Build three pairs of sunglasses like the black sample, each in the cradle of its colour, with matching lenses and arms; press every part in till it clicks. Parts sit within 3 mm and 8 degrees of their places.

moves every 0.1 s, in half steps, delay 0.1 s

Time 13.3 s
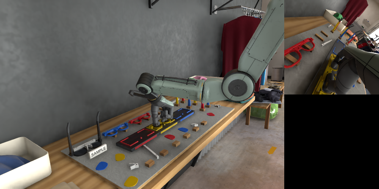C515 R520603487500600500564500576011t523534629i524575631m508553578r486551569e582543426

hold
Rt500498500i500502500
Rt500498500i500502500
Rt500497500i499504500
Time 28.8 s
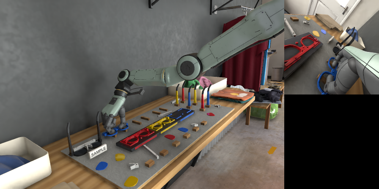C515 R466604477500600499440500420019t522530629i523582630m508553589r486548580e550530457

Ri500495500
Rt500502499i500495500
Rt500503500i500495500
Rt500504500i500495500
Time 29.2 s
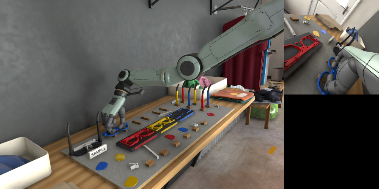C515 R466604477500600499440500420013t522533629i523576630m508553589r486548580e550530457

Rt500499500i500499500
Rt501502498i501497498m500500499r500500499
Rt501505497i501495497m500500496r500500496
Rt501507497i501494497
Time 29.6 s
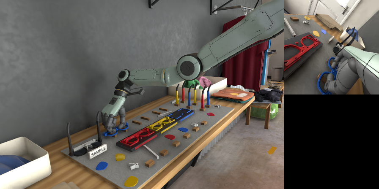C515 R466604477500600499440500420011t522533629i524574631m508553589r486548580e550530457

R500496500m500500496r500500496
R500488500t500507497i501491496m500500496r500500497
R500476500m500500496r500500497
R500466500m500500496r500501497
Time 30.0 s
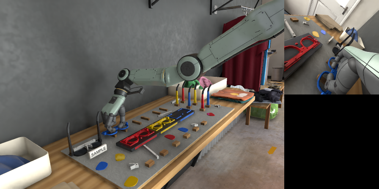C515 R466602477500600499440500420011t523535629i524575631m508553583r486548574e550530457

R500468500
R502482499m500500497r500501497
R502496499500498500500m500500497r500501497
hold
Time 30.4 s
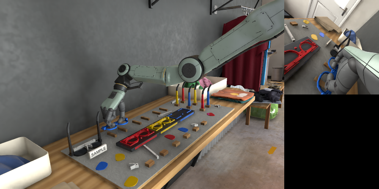C515 R466597477500600500440500420011t523534629i524575631m508553579r486550570e551532456

R500500500500500500500m500501498r500501498
hold
R500500500
R500498500
R500486500e500488500
R500472500e500470500
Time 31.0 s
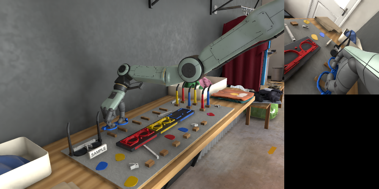C515 R466597477500600500440500420011t523534629i524575631m508554576r486551568e551532456

R500458500e500460500
R502448499e502460499
R502450499e502460499
R500454500e500458500
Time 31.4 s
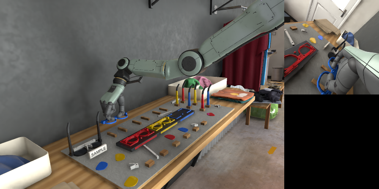C515 R466588477500600500440500420011t523534629i524575631m508554576r486551568e551525456

R500460500e498458501
R500462500e498458501
R500460500e500458500
R500458500e500458500
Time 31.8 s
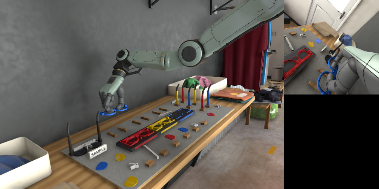C515 R466579477500600500440500420011t523534629i524575631m508554576r486551568e551515456

R500464500e500458500
R500476500e498462501
Re500480500
hold
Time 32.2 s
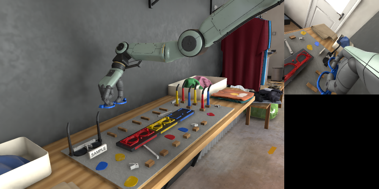C515 R466571477500600500440500420011t523534629i524575631m508554576r486551568e551506456

hold
hold
hold
R516504508
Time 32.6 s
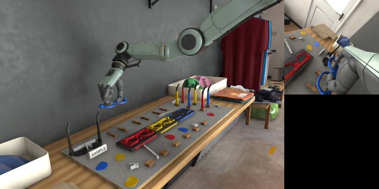C515 R466571477500600500440500420011t523534629i524575631m508554576r486551568e551506456

R536510520
R564520537
R589528548
R607536556
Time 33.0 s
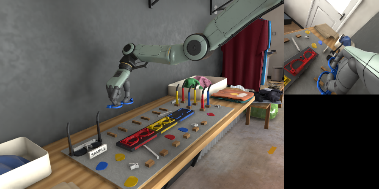C515 R476574483500600500440500420011t523534629i524575631m508554576r486551568e556511457

R613536560
R613538560
R613538560
R613538562
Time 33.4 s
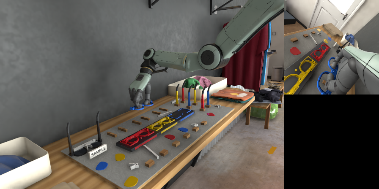C515 R501583495499600500440499420011t523534629i524575631m508554576r486551568e572521460

R613538562
R615538561
R613538560
R606536559
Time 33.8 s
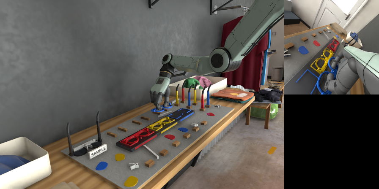C515 R526591509499600499440499420011t523534629i524575631m508554576r486551568e584525464

R597532554
R572522540
R545514525
R520506511
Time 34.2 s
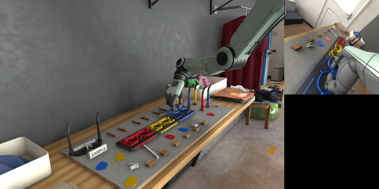C515 R545597519499600499440499420011t523534629i524575631m508554576r486551568e593525469

R505502502t499508496i502492497r500501499
R500498500
hold
R500502500
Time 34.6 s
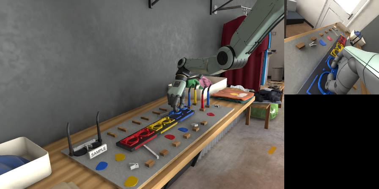C515 R546598520500600500440500420011t521535629i524575631m508554576r486552567e594524470

R500514500
R497522499502502499500
R497518499
R500510500500502500500
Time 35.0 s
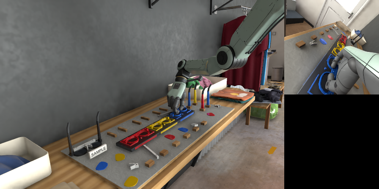C515 R546601520500600500440500420011t521535629i525575632m508554576r486552567e593524471

R501506502
R500508500
hold
R500504500t501505498i500494498
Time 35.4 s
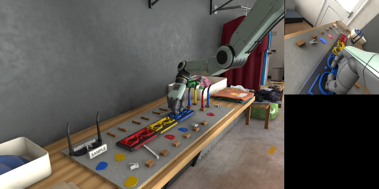C515 R546602520500600500439500421010t521535629i525575631m508554576r486552567e593523471

Rt500502499i500498499
Rt500499500i500501500
hold
Rt500498500i500502501
hold
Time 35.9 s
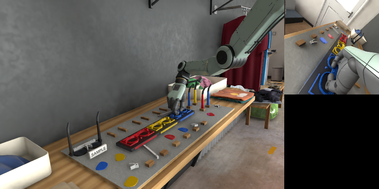C515 R546603520500600500439500421011t521535629i524576631m508554576r486552567e593523471

Rt500496500i500504500
Ri500504500
Rt500499500
Rt501501500i499502500m500499505r500498505
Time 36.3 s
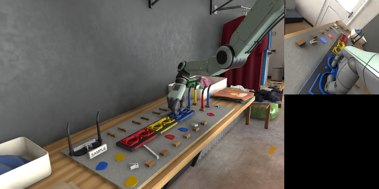C515 R546603520500600500439500421017t521531629i524580631m508554576r486552567e593523471

Rm500499506
hold
hold
R500498500
R500496500t501502500i500498499m500499508r500499508
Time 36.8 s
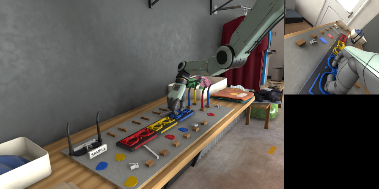C515 R546603520500600500439500421016t522532629i523581631m508553582r486550572e593523471

Rt500505500i500494499
R500498500i500495500r500499506
Rt500503500i500495500
Rt500497500i500499500
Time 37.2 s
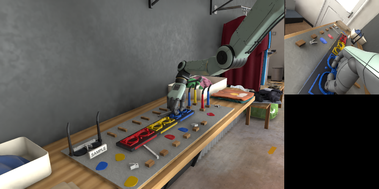C515 R546602520500600500439500421011t522535629i523577630m508552589r486549579e593524471

Rt501499499i501498499m500500498r500500499
Rt501503498i501496498m500499496r500500496
R502500499
R504500500m500500496r500500496
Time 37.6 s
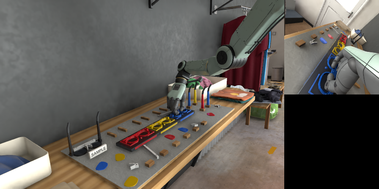C515 R546602520500600500439500421010t523534628i524575630m508552588r486548578e593524471

Rt500503499m500500496r500500497
R503500501m500500496r500500497
Rm500500496r500501497
R502500499t500502499i500497499m500500498r500500498
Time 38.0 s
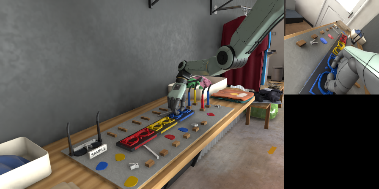C515 R547602520500600500439500421010t523535629i524576630m508551583r486548574e594524471

Rt500501500i500499500m500500501r500500501
Rt500499500i500501500m500500503
Rm500500502
Rt500498500i500502500
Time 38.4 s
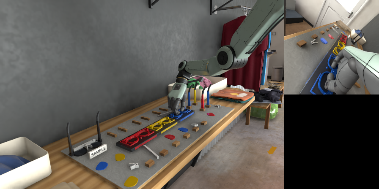C515 R547602520500600500439500421010t523535629i524576631m508551582r486549573e594524471

Rt500497500i500504500m500500503r500500503
Rt500498500m500501505r500500504
Ri499502500m500501505r500500505
hold
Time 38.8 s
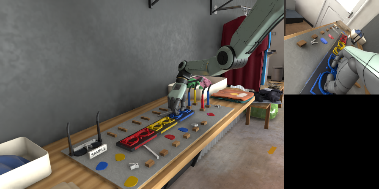C515 R547602520500600500439500421015t523532629i524580631m508552586r486549576e594524471

R496500500m500500502
R494500500r500500501
R496500500
hold
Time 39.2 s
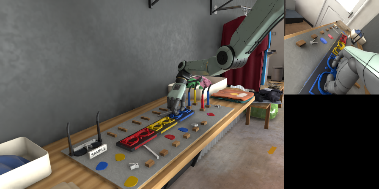C515 R547602520500600500439500421015t523532629i523580631m508552589r486549579e593524471

hold
hold
R500484500
R500468500499500498500t500499500i500502500
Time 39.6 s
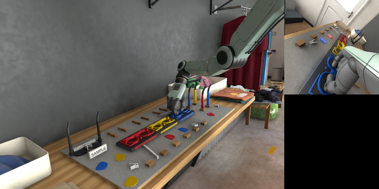C515 R546602520500600500439500421015t523532629i523580631m508552589r486549580e593524471

R503468501498498494500t500496500i500505500
R503476501496498491500
R503488501497498493500
hold
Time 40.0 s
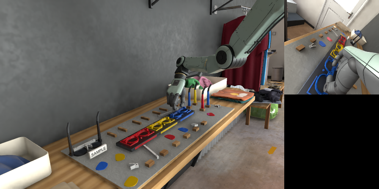C515 R547595520505600499440502420021t523528629i523585631m508552589r486549580e593523471

hold
hold
R499506498499498498500
R497514499498494494500
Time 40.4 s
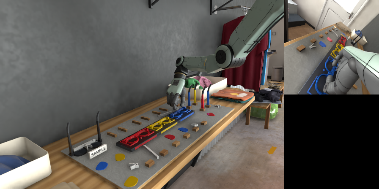C515 R547596520505600498440502420022t523528629i523585631m508552589r486549580e592523471

R498522501498492494500
R500526500499494496500
R501522497499496496500
R500514500
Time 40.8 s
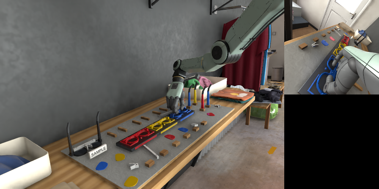C515 R547601520509600497444502417022t523528629i523585631m508552589r486549580e589519475

hold
hold
Rt500502500i500498500
Rt500505500i500495500
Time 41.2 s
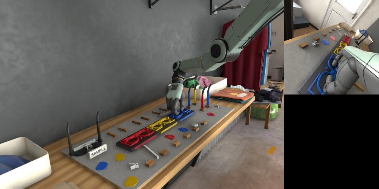C515 R547602520510599497445503417022t523528629i523585631m508552589r486549580e588517476

Ri500495500
Ri500495500
Ri501495500
Rt500501500i501495500
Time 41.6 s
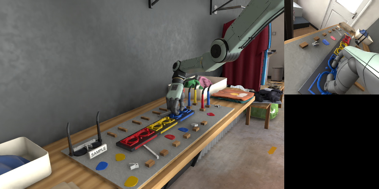C515 R547602520510599497445503417014t523533629i523579631m508552589r486549580e588517476

Rt500502500i501495500
Rt499503500i500495500
Rt500500499i500499499
Rt500503498i500496497m500500498r500500498
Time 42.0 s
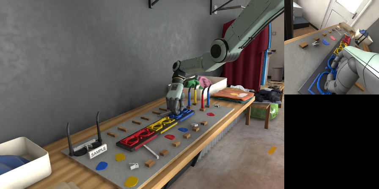C515 R547602520510599497445503417010t522534629i524574631m508552589r486549580e588517476

Rt501506497i501494496m500499496r500500496
Rt500503499i500497499
Rt500502499m500500496r500500496
R500490500t500501499m500500496r500500497
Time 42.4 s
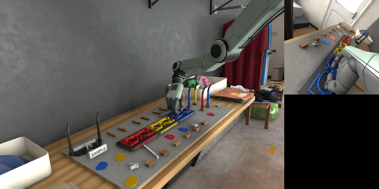C515 R547602520510599497445503417010t523535629i524575631m508551586r486549576e588517476

R500480500i501496498m500500496r500500497
R500470500m500500497r500501497
R500466500
R502478499m500501498r500501498
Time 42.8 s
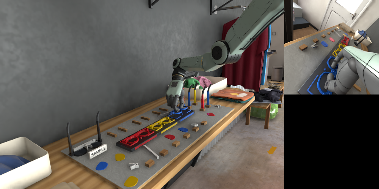C515 R547597520510599497445503417010t523534629i524575631m508552581r486549572e589519475

Rr500501499
R500500500m500501498r500501499
hold
hold
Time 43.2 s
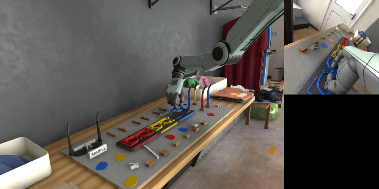C515 R547595520510599497445503417011t523534629i524575631m508553579r486551570e589520474

hold
R498506501502506506500
R497510499502512510500
R497512499502514510500t500502499
R497512499504512509500
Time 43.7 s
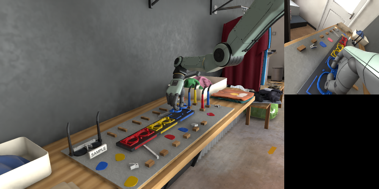C515 R546596520506600497441501419011t523534629i524575631m508553578r486551570e591522472

hold
R500502500501502502500
hold
hold
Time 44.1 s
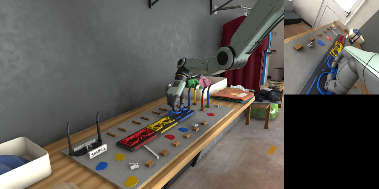C515 R546598520502600499437500423011t522534629i524575631m508553578r486551570e593524470

R499512498
R499524498501500497500
R500522500
R500512500t500502498
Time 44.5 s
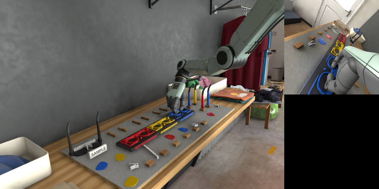C515 R546601520503600499437501423011t522534629i524575631m508553578r486551570e593524471

R500506500i500497499
R500504500
R500504500
Rt500501499
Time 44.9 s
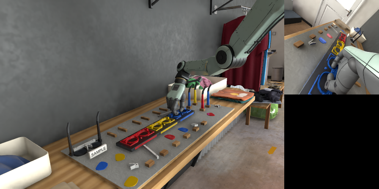C515 R546603520503600499437501423010t522535629i524575631m508553578r486551570e593523471

Ri500499500
Rt500499500i500501500
hold
Rt500498500
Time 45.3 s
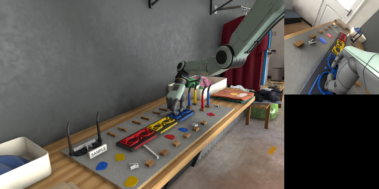C515 R546603520503600499437501423011t522534629i523576631m508553578r486551570e593523471

Rt500497500i500504500m500500502r500499502
Ri499505500
Rt500499500
hold
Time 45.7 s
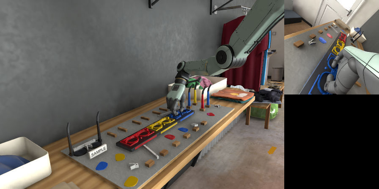C515 R546603520503600499437501423016t522531629i523580631m508553580r486550572e593523471

hold
R502488499i500501500
R501476497
R498468486499502498500m500499504r500499503
R500468472497504497500i500499500m500499506r500499505
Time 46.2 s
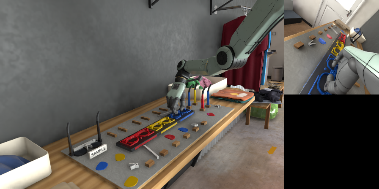C515 R546600520503600499437501423017t522531629i523581631m508553580r486550572e593524470

R500474468m500500507r500499506
R498482473497502499500t500501500
R498492484m499501503r500500503
hold
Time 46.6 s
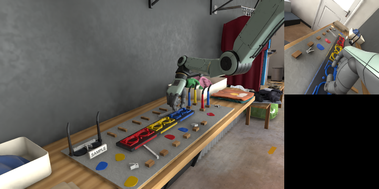C515 R546594514504600498435501424016t522532629i523581631m508552588r486548578e595529464

R500500500500500500500m500500501
hold
hold
hold
Rt500497505i499505506
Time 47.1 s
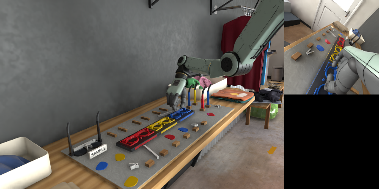C515 R546594513504600498435501424015t522532629i523581631m508553589r486548580e595530463

Rt500485515i497518516
Rt501471520i497534518
Rt501465514i498533510
Rt498470503i500523500
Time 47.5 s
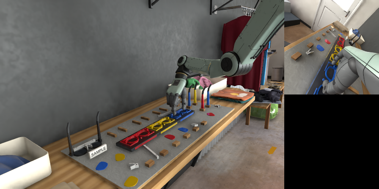C515 R546594513504600498435501424052t523510648i519610650m508553589r486548580e595530463

Rt496484498
Rt497493498
hold
hold
hold
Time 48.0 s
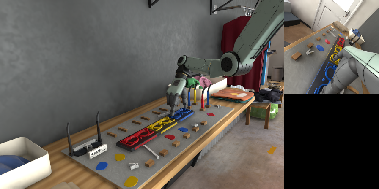C515 R546594513504600498435501424083t520487647i519625648m508553589r486548580e595530463

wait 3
R500492489t500505501i500496501
R500486474497502499500t500509501i500489502
R500488446497506497500t500511501i500487502
R497494419494508496500t500510500i500488501
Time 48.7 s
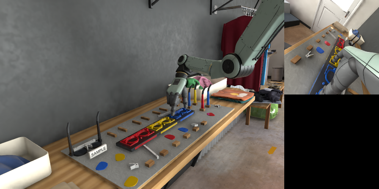C515 R546592509505600497434501425072t520494649i520617650m508553589r486548580e596531461

R497500398494510496500t500510500i500489500
R498506389493512494500t500510500i500489500
R499510395491510495500t500511500i500490500
R498512410492508497500t500511500i500490500
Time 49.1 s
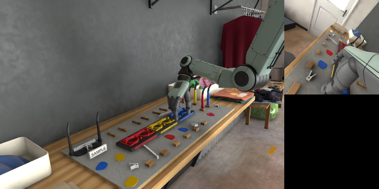C515 R546592486508599492428501431051t520507649i520602650m508553589r486548580e601541444

R499516438493506499500t500511500i500490500
R499518466496504500500t500510500i500489500
R499512487t499510500i500489500
Rt500510500i501489500
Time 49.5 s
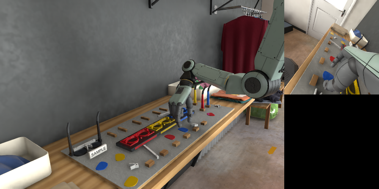C515 R545595475509599489426500433034t520519649i520590650m508553589r486548580e605544433

R500500500t500510500i501494500
Rt500510500i500494500
Rt500501499i500495499
Rt500499500i500498500
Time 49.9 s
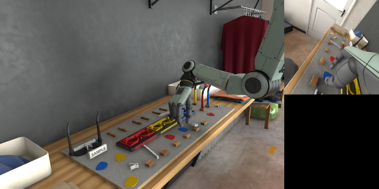C515 R545596474509599488425499433015t520532649i520579650m508552589r486548580e605545433

R500502500t500501500i500499500
R498514501t500502500i500498500
R499528503t501507499i501493499m500500498r500500498
R501528502t500502500i500501500m500500501r501500500
